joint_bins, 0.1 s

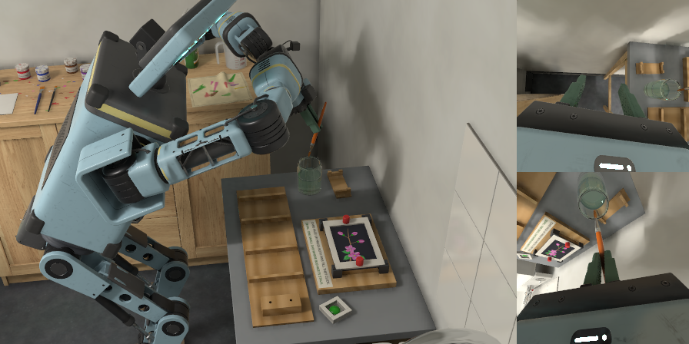R joints 142 8 -93 91 -101 100 -72, 554 -15 215, 48 -24 -85, 46 89 0, 8. L joints 134 55 -88 124 -107 78 61, 536 213 183, 55 -10 -83, -17 -99 0, 60. Torso joints 339. Base. Camera 285 -1507 1160, 6 81 -58, 99 -10 -4

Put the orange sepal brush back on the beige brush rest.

128 128 128 128 128 128 128 1 128 128 128 128 128 128 128 140 128 128 128 128
